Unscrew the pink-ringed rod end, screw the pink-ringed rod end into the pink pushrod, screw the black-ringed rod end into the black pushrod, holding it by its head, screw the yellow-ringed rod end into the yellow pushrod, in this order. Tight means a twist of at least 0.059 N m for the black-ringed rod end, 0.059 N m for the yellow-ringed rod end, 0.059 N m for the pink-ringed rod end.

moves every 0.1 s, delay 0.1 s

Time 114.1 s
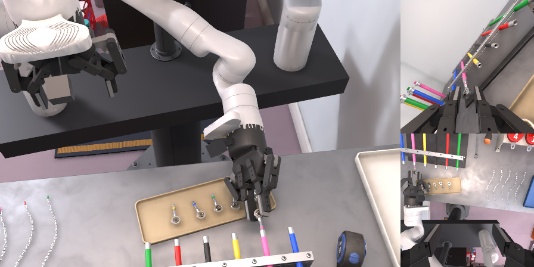C554 R453616348500600500403500477085e396544403 L521678334510514401427568502025e454633452

L500500499497495539500e510462475
L500499499497495537500
L500500500497495536500
L500500500497495536500
L500501500497495535500e516473474
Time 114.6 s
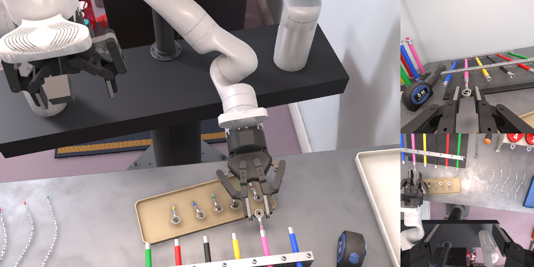C554 R453616348500600500403500477085e396544403 L521678334510514402401501490025e460615439

L501501499497495537500e526464461
L500501499497495539500e537458449
L500499499496494539500e544462446
L500499499496495538500e547470447
L500500499497495538500e549478448
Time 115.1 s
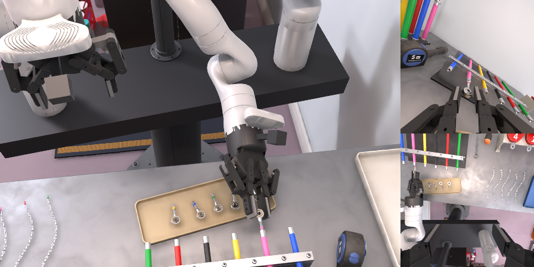C554 R453616348500600500403500477085e396544403 L521678334511513402427433483025e481596414

L500500499497495539500e551485450
L499500499497496538484e552493451
L500500498496496538500e553500452
L500501499496496536500e551506456
L500502499499499512500e517504485
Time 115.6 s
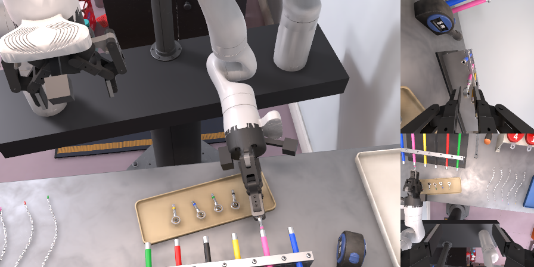C554 R453616348500600500403500477085e396544403 L521678334512514402493401485012e509592390

L500502499502503482500e474499520
L499501499503506466500e452498540
L500501499504506462500e447503547
L500501500504505462500e447510550
L500501500503505462500e448517552
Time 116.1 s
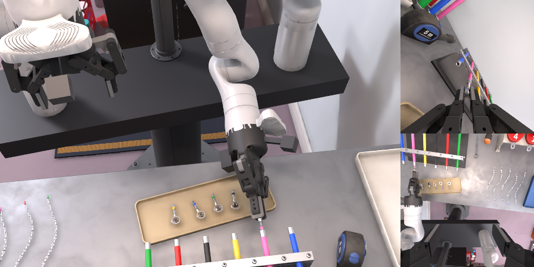C554 R453616348500600500403500477085e396544403 L521678333510514401443420483009e487593408

L500501500503505462500e450525553
L500501500504505462500e453533555
L500501501504505463500e456540556
L500500501503505463500e463545551
L500500501503505463500e474539539
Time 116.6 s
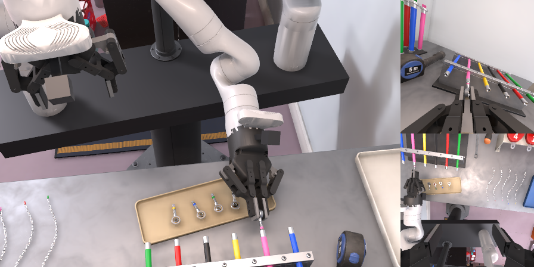C554 R453616348500600500403500477085e396544403 L521678333510514402404477487009e463611435

L500500501503505462500e483531529
L500500501503505462500e486529524
L500500501503505461500e488531523
L500500501503505460500
L500500501503506459500
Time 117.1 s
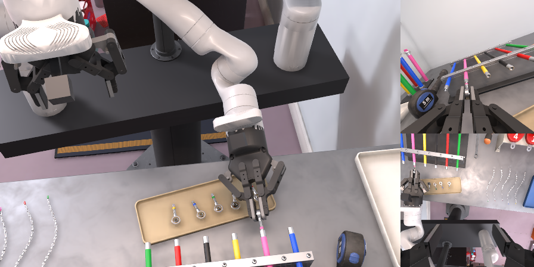C554 R453616348500600500403500477085e396544403 L521678333511514402412547497009e455627448

L500500501503506457500
L500500501504506455500
L500500501504507454500e496542521
L500500501504507456516e498544519
L500500501503505466500e500534515
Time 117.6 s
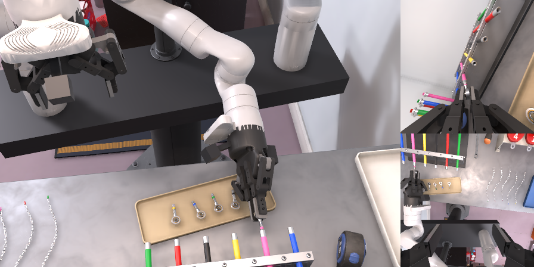C554 R453616348500600500403500477085e396544403 L521678333510514402476596512009e452648458

L500500501502503477500e501522510
L500500501501502488500e501512505
L500500501500501496500e500504502
Le500500501
L499501500500500500500
